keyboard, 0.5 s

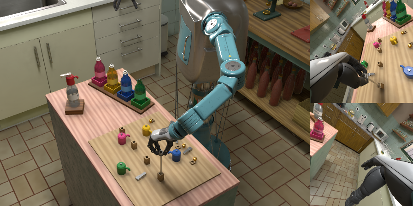R -165 973 2056, 0 100 0, -98 0 -20, 96, tips 15 -12 123, 21 106 124, 4 106 125. L 26 1052 993, 0 100 0, 95 0 -32, 11, tips 15 -33 125, 25 -58 126, 6 -61 125. Base. Camera 2098, 0 63 77, 100 0 0

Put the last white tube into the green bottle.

L> a7 r61 w38 e5 x11
